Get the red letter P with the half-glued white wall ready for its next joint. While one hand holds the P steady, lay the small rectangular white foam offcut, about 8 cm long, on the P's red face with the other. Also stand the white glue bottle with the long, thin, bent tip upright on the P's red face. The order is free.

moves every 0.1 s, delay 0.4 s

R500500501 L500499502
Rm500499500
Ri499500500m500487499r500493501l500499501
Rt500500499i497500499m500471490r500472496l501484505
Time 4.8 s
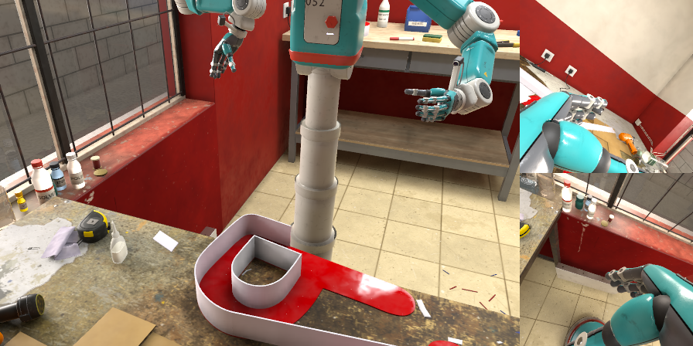C530 R475567498498587451431534564064t510492581i514569582m503570583r492570580l481569568e453528538 L568562437400492503503505600063t510508581i514431582m503430583r492430580l481431568e617542497

Ri496500498m501463475r501460481l504464497
Rt500500498i497500498m501473471r502466465l505459479
Rm501487479r502483468l503473470
Rr501496481l501492476
Rm501499495
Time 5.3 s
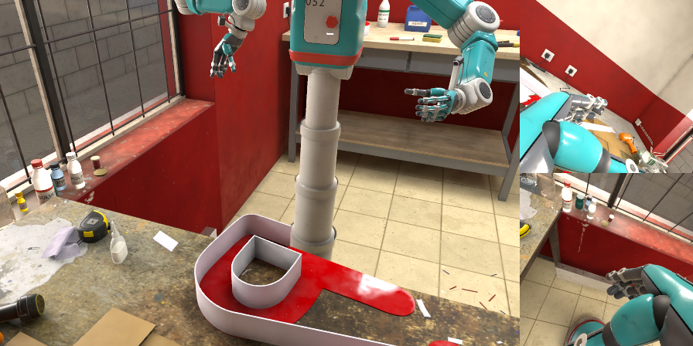C530 R475568498498587451431534564056t510493581i512569582m502549578r492552580l482560571e453528538 L569562437400492503503505600063t510508581i514431582m503430583r492430580l481431568e617542497

Rl500500497
R499499501500499500500m500500497l500500497 L499498501499501499500
R497497499499497501500 L499497499497501497500t500499500i500501500m500501500r500501500l500501500
R496496495499495501500 L499495497494503494500t500495501i500503501r500502500
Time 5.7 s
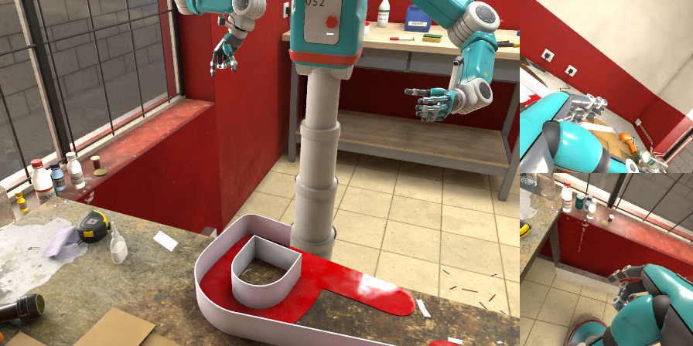C530 R475568498498587451431534564046t510493579i510569580m504529552r494526545l486525543e453528538 L569562437400492503503505600063t510508581i514431582m503430583r492430580l481431568e617542497

R495495493499493502500t500501500i500499500 L498494495491504492500t500484503i500509502m500506500r500503500l500502501
R493494491499491502500t500504501i500496501 L498492493488505490500t500499500i500501500m500502500l500501501
R491493489499489503500t500512502i500489502m500500499r500500498l501500499 L498491493487506489500t500502500i500500499m500501500
R491492487499488503500t500504501i500496501m501500500r500500499l501500500 L497491493487506488500m500501500r500501500l500501501
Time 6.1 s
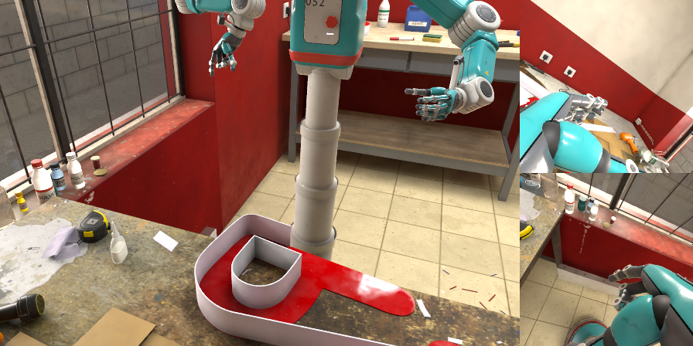C530 R475567497499587451429534561047t510493579i510569580m504529549r494526544l486526540e453528538 L568562436400495504504507600063t510507582i514431582m503431583r492430580l482432568e617541497

R490492486499488503500t500513501i500488501m500500499r500500499l500500499 L497491493487506488500t500502499i500501500m500501500r500501500l500501500
R490492486498488503500t500497499i500504499m500500501r500500501l500500501 L497490493487506488500t500495501i500503501m500502500r500502500l500502501
R489491486498487503500t501510501i501490500m500500499r500501500l500500499 L497490493487506488500t500481501i500510502m500505500r500503500l500502501
R489491486498487503500t500490497i500508496m500500501r500500501l500500501 L497491493487507488500t500493501i500504501m500502500
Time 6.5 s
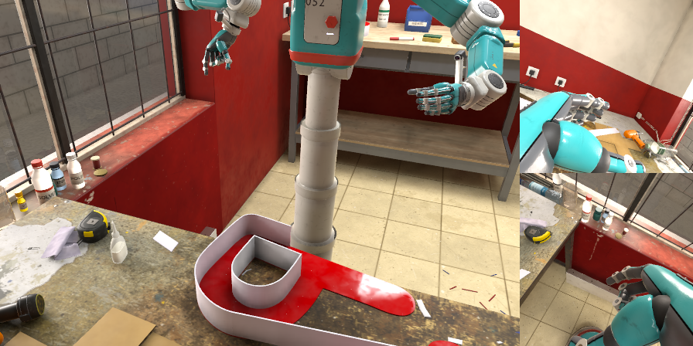C530 R472564492503587450420532550037t510499581i510562582m504529548r494526543l486526539e452526538 L567559433401512512514522596059t510503583i514435583m503433583r492433580l481433569e616539493

R490492487498488503500t500503501i500496500m500500499r500501500l500501500 L497491493487506488500t501479499i500512500m500506500r500503500l500501501
R491492488499488503500t501515499i501486498m500500498r500500498l500501499 L496491493487506488500t500502500i500499500m500502500
R491492489499488503500t500497497i500504498m500500501r499500500l501500500 L496491493487506488500t501484497i500508500m500507500r500503500l500502501
R491492489498488503500t500504500i500496499m500500501r500500499l500499500 L497491493488506488500t500510499i500497499m500503500r500505500l500504501
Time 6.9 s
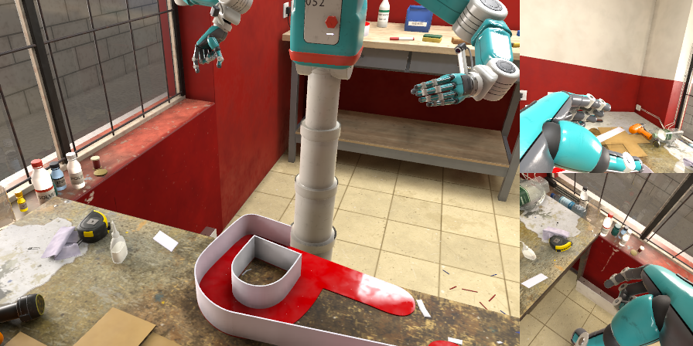C530 R468561485509586449411529534029t510504581i510557582m504529548r494527543l486526539e452524539 L566556429407532516528536589046t510494584i514440584m503437583r492435580l482436570e615536488

R492492490498488503500t499485497i499514496r500500501 L497490494488506488500i500499499m500501500l500502501
R492492491499488503500t500497497i500504499 L496490494487506488500t499514499i500494499m500498500r500501500
R492491491499488503500t500508500i501492499m500500499r500500499l500500499 L496491494487506489500t500506499i500498499m500499500r500501500l500501500
R492492490498488503500t500495498i500503498m500500501r500500501l500500501 L497491494487507489500
